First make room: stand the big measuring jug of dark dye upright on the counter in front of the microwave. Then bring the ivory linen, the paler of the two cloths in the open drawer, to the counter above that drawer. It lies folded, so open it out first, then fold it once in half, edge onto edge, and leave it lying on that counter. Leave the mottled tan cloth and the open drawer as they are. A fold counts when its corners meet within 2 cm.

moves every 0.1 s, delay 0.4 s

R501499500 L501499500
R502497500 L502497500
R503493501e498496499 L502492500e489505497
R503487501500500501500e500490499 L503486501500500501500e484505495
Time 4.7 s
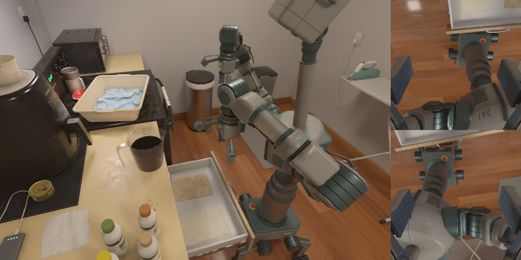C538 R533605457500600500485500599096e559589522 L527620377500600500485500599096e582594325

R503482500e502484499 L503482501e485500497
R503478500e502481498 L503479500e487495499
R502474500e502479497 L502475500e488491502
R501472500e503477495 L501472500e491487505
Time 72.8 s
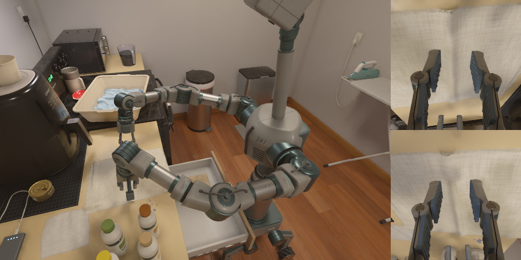C538 R424665426494596473595514528033e485631494 L438665376479596520405485472036e523637340

R503499499e500498495 L503499499
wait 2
L502499500
hold
R501503498500500498500 L502503499501500498500
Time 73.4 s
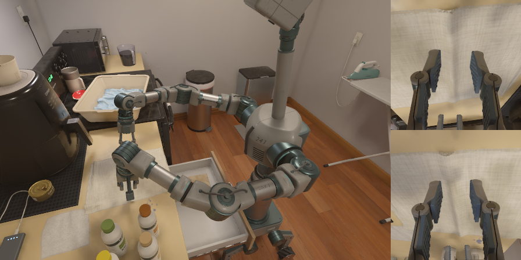C538 R424665426494596473595514528033e486630494 L438665376479596519405485472036e523637340

R501510494501500494500 L504510498503500494500
R500516490502500492500 L504517497504500492500
R499518489502500491500 L504519496504501491500
R501516493501500493500 L504516497502501493500
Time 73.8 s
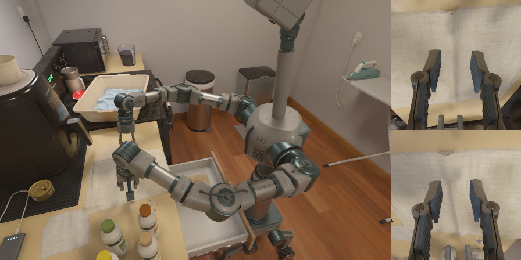C538 R424665426494596473595513528033e485631493 L438665376480596520405486472036e523637340

R503511497 L503511499501500497500
R503507501 L503507500
R502506501 L503506500
R502505501 L502504500
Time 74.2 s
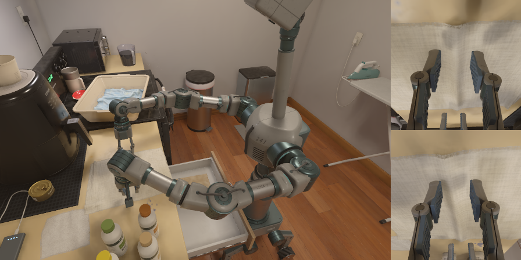C538 R423674422507597475596500528033e485634481 L439674374493596525404500472036e521640344

L501504500500500500497
L500504500499500500508
hold
L500505500500500500500
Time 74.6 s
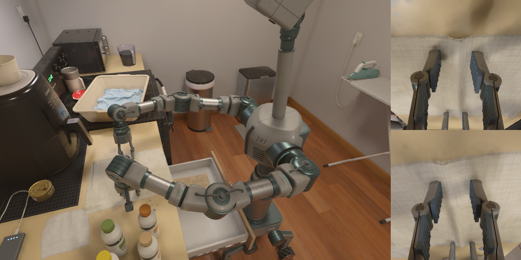C538 R423676422507596475596500528033e485636481 L440676374493596526404500472036e521642344

hold
R501504500
hold
hold
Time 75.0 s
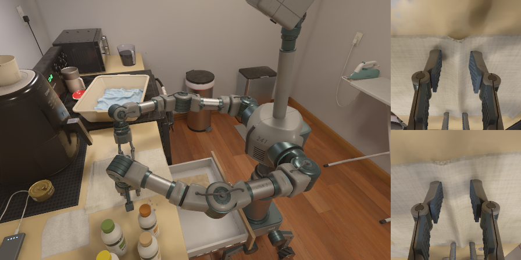C538 R423676422507596475596501528033e485636481 L440676374493597525404500472034e521642344

R501503500 L500503500
R501502501501500499494 L500501500500500500493
hold
R501502502500500500490 L501501501500500500490
L501501502
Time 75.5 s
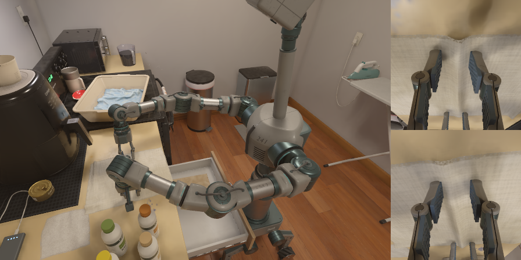C538 R423676422507597475596501528033e485636481 L440676374493596525404500472034e521642345

R501502502500500500494 L500502502500500500494
R501502502 L500502502
R501502502500500500493 L501501502500500500493
R501502503 L501501502
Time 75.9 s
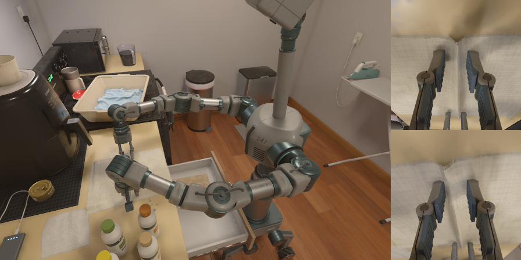C538 R423676422507597475596500528024e485636481 L440676374493596525404501472024e521641345

R501502503500500500494 L500501502500500501494
R501502503500500500494 L500501503499500501494
R501501503
R501501503 L501501502500500500500
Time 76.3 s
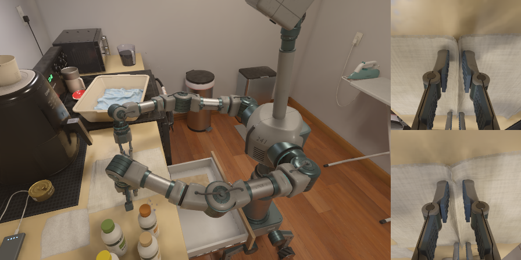C538 R423676423507597475596500528012e485636481 L440676375493596526404501472012e520641345

L501501502
hold
hold
R500493501499501503500 L499492500499500504500
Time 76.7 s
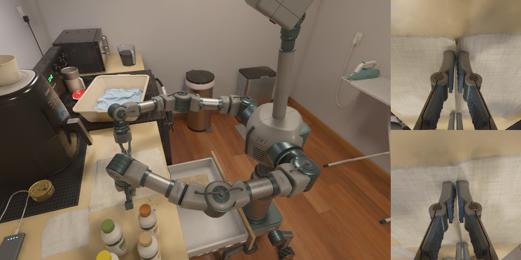C538 R423676423507597475596500528003e485636482 L439676376493597525404500472003e520641345

R499483501498501508500 L496483499498500508500
R498470501497500513495 L494469498496500513500
R496462501496500516500 L492461496495500516500
R491457498495500517500 L487457495495500518500
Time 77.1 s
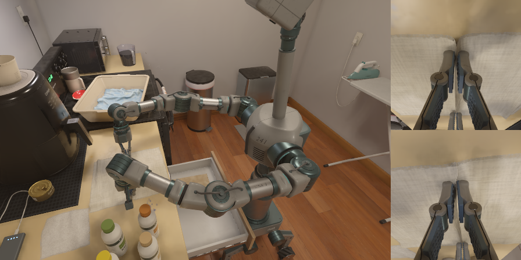C538 R422675424506597474596502528002e485635483 L439675376491597525404498472002e521641345

R484457496495500518500 L482458493495500518500
R478458494496500518500 L478457492495500518500
R475457493495500518500 L475456492495500518500
R476458494495500518500 L477458492495500518500
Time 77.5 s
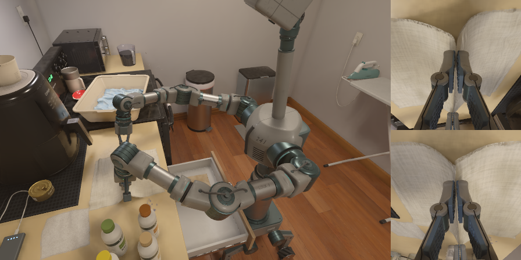C538 R420660423484594469593524527002e486629493 L434660374470594518407475473002e523635340

R479461495495500518500 L480461493495500518500
R486470496496500515500 L486470494496499514500
R491480498497501511500 L492479496497499510500
R496489499499501506500 L497489498498500506500
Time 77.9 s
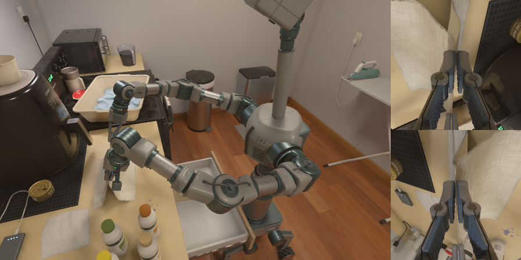C538 R409642420461584462583550524002e487623492 L423642371446583511417450476002e524627342

R500496500
R501499500500500501500
hold
hold
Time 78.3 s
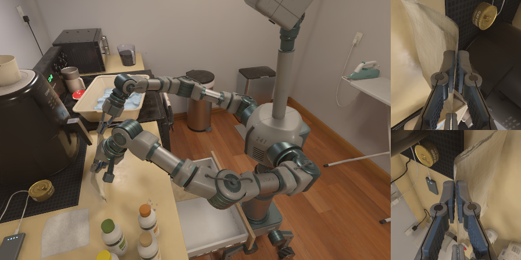C538 R404633419448575458574563521002e488620492 L418632370434575507426436479002e525624342

hold
hold
hold
hold
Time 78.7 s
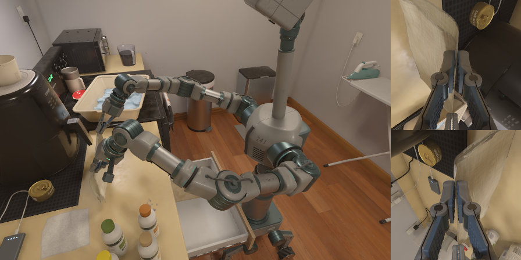C538 R404633419448574458574564521002e488620493 L418633370434574508426436479002e525625342

hold
R509501503 L509502501500500501500
R517505505500500501500 L517505504500500502500
R527508507499500502500 L526509506500500502500
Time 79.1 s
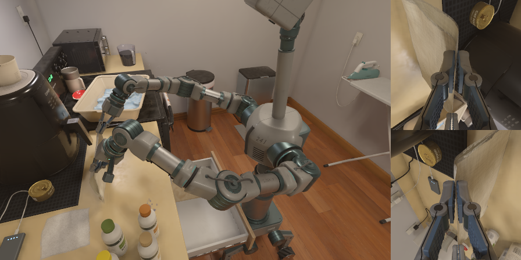C538 R404633419448574458574564521002e488620493 L418633370434574508426436479002e525625342

R533512509499500503500 L533512508500500503500
R535516510499499503500 L535517509499500503500
R534520509499499502500e506508531 L534521509499500502500
R532523509500500502500 L532524508500500502500
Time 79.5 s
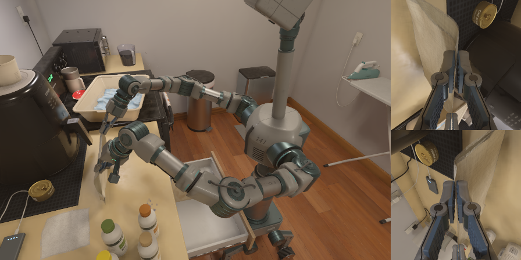C538 R410635421446573458573565520002e489622502 L424635371432573507428434479002e528627334

R531525509500500502500 L531526508500500502500
R531526508500500502500 L531526508499500503500
R530526508499500503500 L530525508499500503500
R528525507499500503500 L528525508499500502500
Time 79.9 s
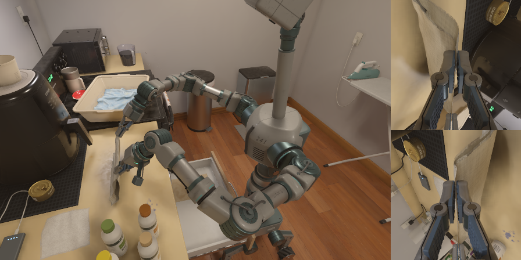C538 R424644425443570457569569520002e492625517 L438644375428569506431431479002e535634322

R526524507499499502500 L525524507499500502500
R524525506500499502500 L524524506499500502500
R522524506500500502500 L523523507499501502500
R522523506500500502500 L522523506499501502500
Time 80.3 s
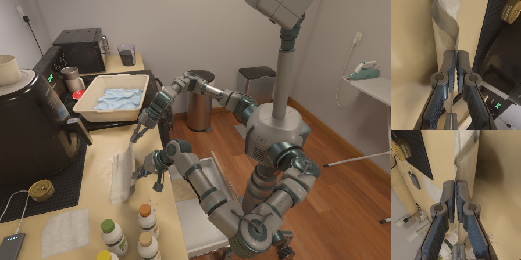C538 R436655428440566456566573519002e495631527 L450656379425566505435427480002e541640315

R522522505499500503500e504511509 L521523506500500502500
R518518504e503508506 L518518505
R513512503500500501500 L513512503499500501500
R508505502 L507504501
